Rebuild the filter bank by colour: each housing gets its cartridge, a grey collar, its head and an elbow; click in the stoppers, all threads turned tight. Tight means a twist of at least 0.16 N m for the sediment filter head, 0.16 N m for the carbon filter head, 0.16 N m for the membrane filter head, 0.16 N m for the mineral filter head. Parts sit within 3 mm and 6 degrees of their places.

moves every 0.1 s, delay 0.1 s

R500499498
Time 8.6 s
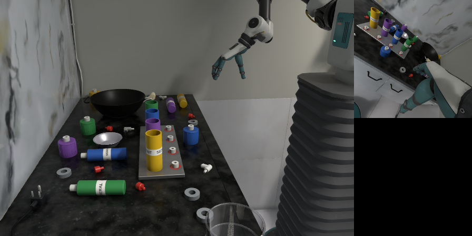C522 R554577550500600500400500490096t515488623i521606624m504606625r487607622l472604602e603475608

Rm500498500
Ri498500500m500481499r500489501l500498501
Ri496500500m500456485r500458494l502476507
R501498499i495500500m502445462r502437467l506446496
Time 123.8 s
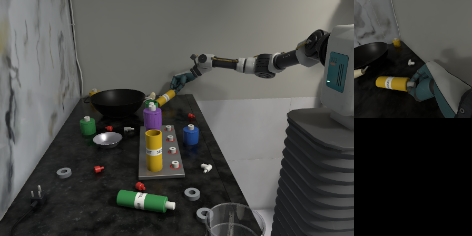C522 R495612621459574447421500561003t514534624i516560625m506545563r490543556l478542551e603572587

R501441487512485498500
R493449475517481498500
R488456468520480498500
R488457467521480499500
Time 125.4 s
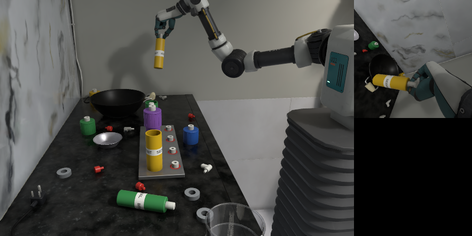C522 R481538579472589535405478479003t514534624i516560625m506545563r490543556l478542551e560563553

R499489493505500501500
R501494497
hold
hold
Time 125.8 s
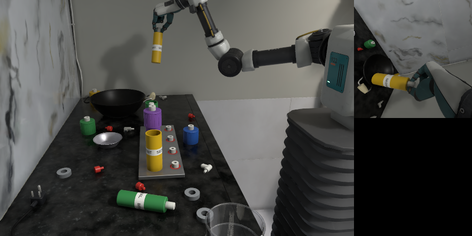C522 R480533575470585543405479477003t514534624i516560625m506545563r490543556l478542551e556561546

hold
hold
R501498499t507536482
hold
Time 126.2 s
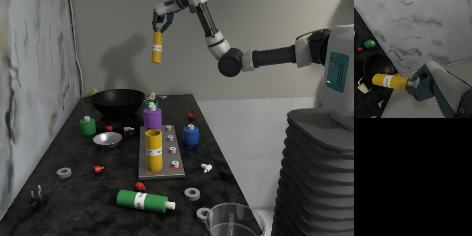C522 R480533575470585543405479477003t514534624i516560625m506545563r490543556l478542551e556561546

R501499499
hold
R501498499
hold
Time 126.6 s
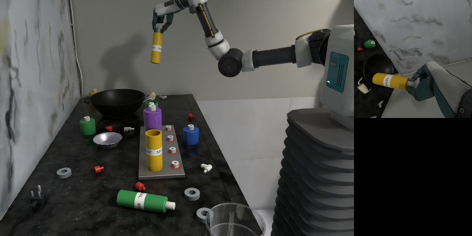C522 R480533575470585543405479477003t515534624i516560625m506545563r490543556l478542551e556562546

hold
B500503503
B498512513
B496525527
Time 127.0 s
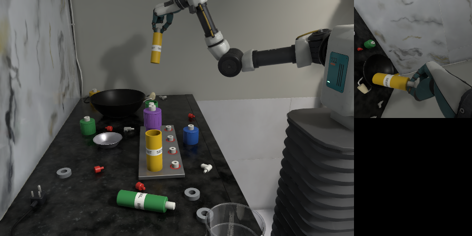C522 R480533575470586542405478477003t515534624i516560625m506545563r490543556l478542551e556561546

R502495492 B493538540
B491548551
B489555559
B488560565
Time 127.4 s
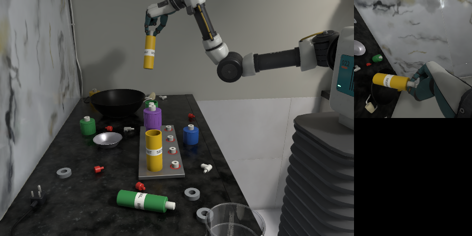C522 R474533543466586539408479467003t515534624i516560625m506545563r490543556l478542551e552561521

B488561566
B489558563
B490552557
B491544548
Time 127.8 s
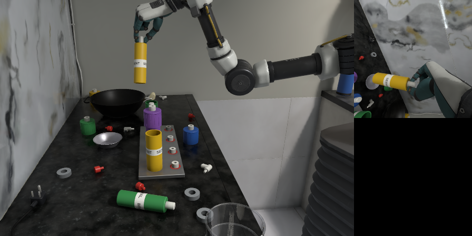C522 R473533486459585532416479450003t515534624i516560625m506545563r490543556l478542551e553561481

B494533536
B496520522
hold
hold
